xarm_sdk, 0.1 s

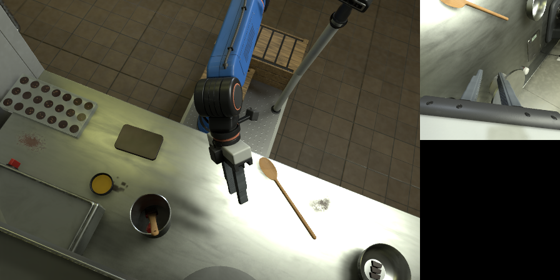R 782 91 174, 46 47 -76, 48 59 65, 39. Camera 996 13 957, -38 -5 -92, -36 93 10
arm.set_servo_cartesian([782.2, 91.2, 173.9, 139.2, 2.8, 138.6])
arm.set_gripper_position(258)

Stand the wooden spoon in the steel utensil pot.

arm.set_servo_cartesian([755.1, 129.5, 154.4, 137.6, -10.4, 126.4])
